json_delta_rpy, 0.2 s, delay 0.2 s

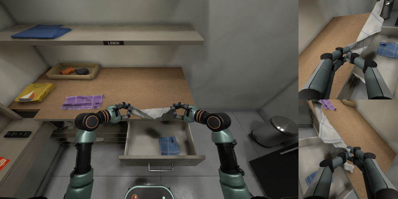R 513 -138 959, 64 57 -51, 77 -48 43, 0, tips 0 -2 145, 12 4 148, -12 1 146. L 513 109 959, 65 -57 -51, -76 -48 -43, 0, tips 0 3 145, 12 -3 147, -12 -1 147. Base. Head 0 48. Camera 131 -1 1465, 67 0 -74, 0 -100 0

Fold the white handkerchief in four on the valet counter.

{"right": {"position": {"x": -0.1, "y": 4.1, "z": 16.9}}, "left": {"position": {"x": 0.3, "y": 4.1, "z": 16.8}}}
